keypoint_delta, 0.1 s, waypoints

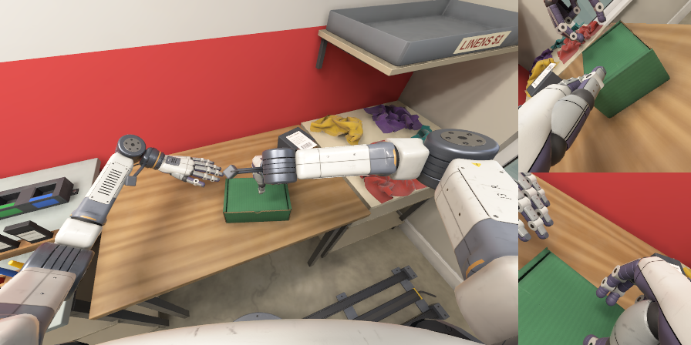R 1 500 380, -5 100 1, -16 -2 99, 44, tips 15 17 125, 24 77 126, 6 75 125, -9 40 66, -22 39 60. L -227 565 417, 23 97 1, -97 23 -6, 28, tips 56 -104 75, 26 -141 101, 5 -153 103, -18 -145 97, -40 -123 85. Base. Camera 1379, 0 76 65, 100 0 0

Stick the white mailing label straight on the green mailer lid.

R580501523483502568482487519t500509498i500493499m500495499r499500498l501500499 L507503446503501500511496501t500500500i501497496m500500500l500500500 B500500500
